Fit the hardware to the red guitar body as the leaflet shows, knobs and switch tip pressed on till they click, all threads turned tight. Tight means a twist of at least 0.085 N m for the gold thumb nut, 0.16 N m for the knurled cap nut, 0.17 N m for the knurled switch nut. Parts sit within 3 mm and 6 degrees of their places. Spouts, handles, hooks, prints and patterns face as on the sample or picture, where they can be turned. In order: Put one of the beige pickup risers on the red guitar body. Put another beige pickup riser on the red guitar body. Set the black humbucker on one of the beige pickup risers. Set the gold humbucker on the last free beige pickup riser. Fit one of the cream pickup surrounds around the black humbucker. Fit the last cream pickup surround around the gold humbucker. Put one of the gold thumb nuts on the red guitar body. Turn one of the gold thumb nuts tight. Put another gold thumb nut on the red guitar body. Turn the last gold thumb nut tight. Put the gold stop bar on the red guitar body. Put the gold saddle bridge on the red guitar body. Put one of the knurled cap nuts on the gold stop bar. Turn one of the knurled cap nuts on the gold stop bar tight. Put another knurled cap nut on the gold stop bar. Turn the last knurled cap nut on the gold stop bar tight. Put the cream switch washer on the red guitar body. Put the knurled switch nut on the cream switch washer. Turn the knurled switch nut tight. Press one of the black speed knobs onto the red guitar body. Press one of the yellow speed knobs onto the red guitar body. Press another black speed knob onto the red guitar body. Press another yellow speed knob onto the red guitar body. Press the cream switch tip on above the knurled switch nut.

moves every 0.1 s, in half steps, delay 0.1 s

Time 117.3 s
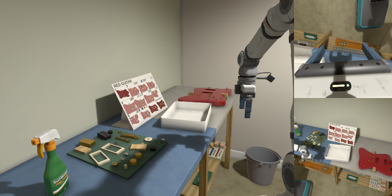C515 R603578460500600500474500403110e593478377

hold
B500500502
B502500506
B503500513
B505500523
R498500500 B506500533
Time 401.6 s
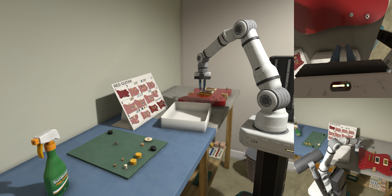C515 R600588619499600500593501462017e634487541

R573520619500466498500
R570524615502466500500
R568528605502468500500
R559530592502472500500
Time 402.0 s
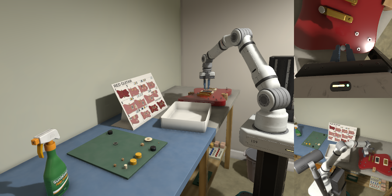C515 R615592642500600499599500486017e637496557

R541532567502480500500
R525530542502486500500
R511518519
hold
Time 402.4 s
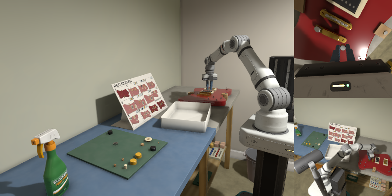C515 R623598654500600500600500499017e640506568

R500500502500500500500
hold
hold
R500508500
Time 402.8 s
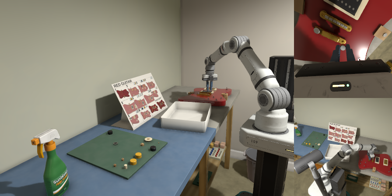C515 R624599655500600500600500500017e640507569

R500518500
R500530500
R500532500
R500528498
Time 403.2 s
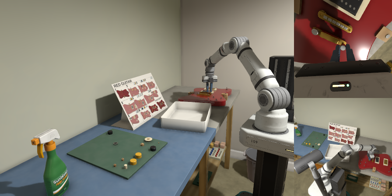C515 R624603655500600500600500499017e640508570

R500522498
hold
hold
hold
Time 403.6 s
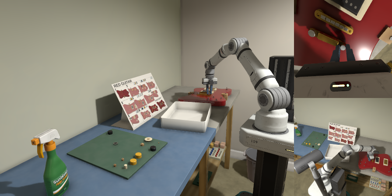C515 R624607655500600500600500499017e640509571

R500502498500546500500
R498502498500592500500
R498502498500618500500
R498502498498620500500
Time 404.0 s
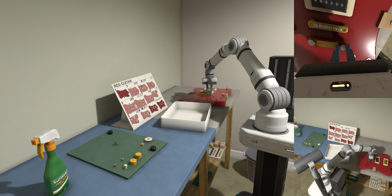C515 R624607655500600500592500461017e640509571

R498502498500622500500
R498502498500622500500
R500502498500620502500
R500502498500620502500
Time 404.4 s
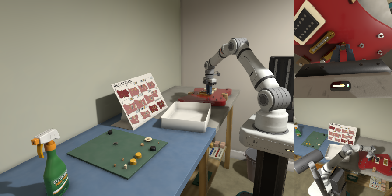C515 R624607655500600500532500405017e639510571

R500502498500620500500
R500502498498622500500
R500502498498622500500
R500502498500622500500
